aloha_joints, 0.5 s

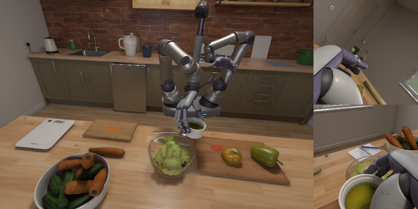R joints -13 28 81 115 -43 -69, 650 -181 1051, 49 30 -82, 56 -83 3, 80, tips 16 5 137, 27 102 138, 5 101 138, -16 98 134. L joints -84 -3 135 91 -89 12, 290 58 1202, 84 -51 -16, -53 -84 -10, 106, tips 17 12 136, 28 -115 137, 5 -116 138, -18 -116 134. Camera 1164 -382 1436, -87 7 -48, 6 100 3
[-1.462, -0.051, 2.351, 1.596, -1.554, 0.206, 1.00, 0.017, 0.012, 0.136, 0.028, -0.115, 0.137, 0.005, -0.116, 0.138, -0.018, -0.116, 0.134, -0.233, 0.484, 1.412, 2.014, -0.749, -1.210, 0.76, 0.016, 0.005, 0.137, 0.027, 0.102, 0.138, 0.005, 0.101, 0.138, -0.016, 0.098, 0.134]

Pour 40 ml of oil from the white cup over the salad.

[-1.462, -0.051, 2.350, 1.597, -1.554, 0.206, 1.00, 0.017, 0.012, 0.136, 0.028, -0.115, 0.137, 0.006, -0.116, 0.138, -0.018, -0.116, 0.134, -0.090, 0.539, 1.200, 2.042, -0.840, -1.418, 0.62, 0.019, 0.036, 0.135, 0.025, 0.082, 0.138, 0.005, 0.090, 0.137, -0.016, 0.098, 0.134]
